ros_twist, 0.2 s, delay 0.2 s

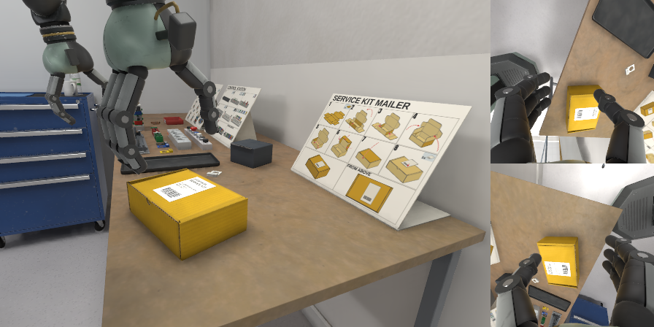R 462 -153 234, 21 -5 -98, -95 22 -21, 100, tips 0 -60 145, 23 58 147, 0 58 147, -23 58 147. L 555 237 225, 19 -6 -98, 95 -24 20, 69, tips 0 44 145, 23 -42 147, 0 -42 147, -23 -43 147. Base. Camera 232 -414 310, 80 52 -31, 55 -83 3

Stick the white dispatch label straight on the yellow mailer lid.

right_twist: {linear: {x: -0.002, y: 0.000, z: 0.001}, angular: {x: 0.00, y: 0.00, z: 0.00}}
right_gripper: {position: 0.101}
right_thumb: {thumb_x: 0.000, thumb_y: 0.000, thumb_z: 0.000}
right_index: {index_x: 0.000, index_y: 0.000, index_z: 0.000}
right_middle: {middle_x: 0.000, middle_y: 0.000, middle_z: 0.000}
right_ring: {ring_x: 0.000, ring_y: 0.000, ring_z: 0.000}
left_twist: {linear: {x: -0.002, y: 0.000, z: 0.001}, angular: {x: 0.00, y: 0.00, z: 0.00}}
left_gripper: {position: 0.069}
left_thumb: {thumb_x: 0.000, thumb_y: 0.000, thumb_z: 0.000}
left_index: {index_x: 0.000, index_y: 0.000, index_z: 0.000}
left_middle: {middle_x: 0.000, middle_y: 0.000, middle_z: 0.000}
left_ring: {ring_x: 0.000, ring_y: 0.000, ring_z: 0.000}
cmd_vel: {linear: {x: 0.000, y: 0.000}, angular: {z: 0.00}}
